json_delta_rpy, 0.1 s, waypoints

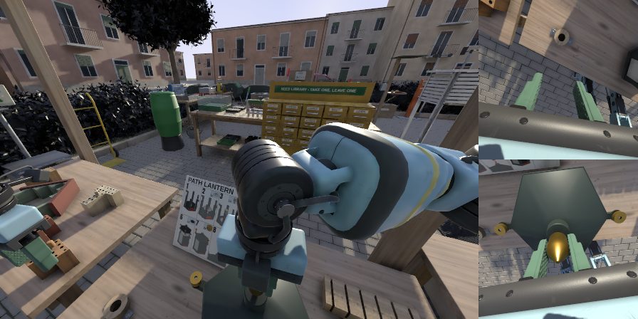R 338 -21 1052, 0 0 -100, -23 -97 0, 30. L 357 390 1056, 1 0 -100, -10 -99 0, 50. Base. Camera 197 3 1359, 88 3 -47, 4 -100 0

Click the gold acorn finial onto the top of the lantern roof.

{"right": {"position": {"x": 0.0, "y": 0.0, "z": -0.8}, "grip": 0.00}, "left": {"position": {"x": 0.0, "y": 0.1, "z": -0.1}, "rotation": {"roll": 0.1, "pitch": 0.0, "yaw": -0.3}}, "base": {"forward": 0.6, "left": 0.0, "turn_left": 0.0}}
